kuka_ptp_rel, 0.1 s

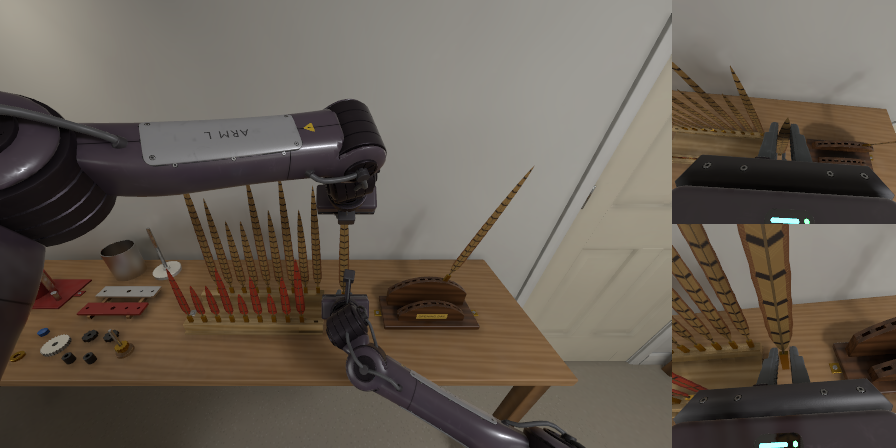R joints 35 18 -64 94 34 -63 -147, 635 -23 117, 86 0 -50, 0 -100 0, 15. L joints 125 6 -106 80 -71 -7 164, 645 -20 371, 71 0 -71, 0 -100 0, 16. Torso joints 697. Base. Head 0 31. Camera 146 -1 651, 85 0 -53, 0 -100 0

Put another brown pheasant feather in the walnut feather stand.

R: GRIP(7.4)
L: GRIP(12.5)
